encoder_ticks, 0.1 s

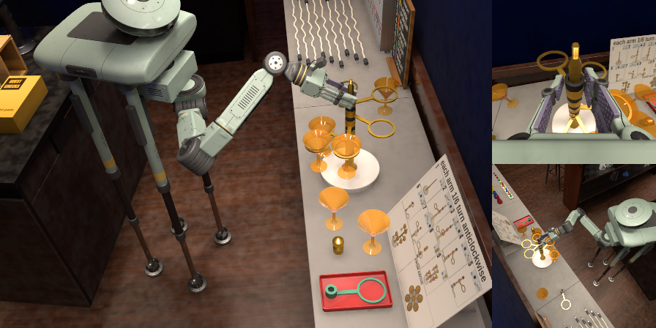R joints 62 100 -52 113 -111 74 45, 809 -9 1186, 89 14 -43, 16 -99 0, 35. Torso joints 600. Base. Camera 1136 -1261 2209, -36 62 -70, 91 39 -12
2754,3186,1453,3329,788,2892,2565,35,600,0,0,2048

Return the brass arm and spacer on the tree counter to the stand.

2754,3187,1453,3328,788,2892,2565,47,600,0,0,2048
